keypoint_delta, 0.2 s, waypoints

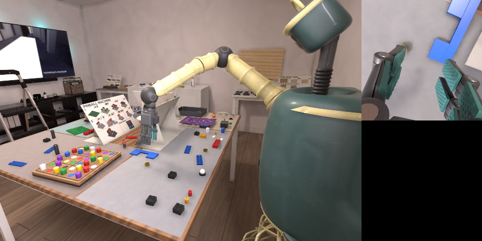R -178 385 904, -9 100 2, 33 1 94, 56. Base. Camera 520, -1 30 95, 100 3 0

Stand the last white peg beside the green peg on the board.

R553500520499501502499500502 B500500500
